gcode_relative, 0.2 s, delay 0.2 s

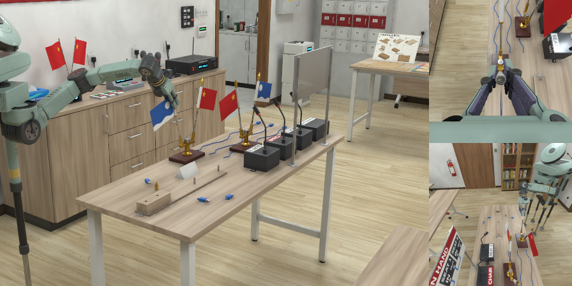R 786 319 1071, 32 57 -76, 88 -48 1, 12. Base. Camera 1166 -1951 1625, -8 95 -31, 100 9 1

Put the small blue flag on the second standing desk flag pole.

G91 G1 X-0.1 Y0.0 Z-0.3 A0.2 B0.0 C-0.1 S36.2
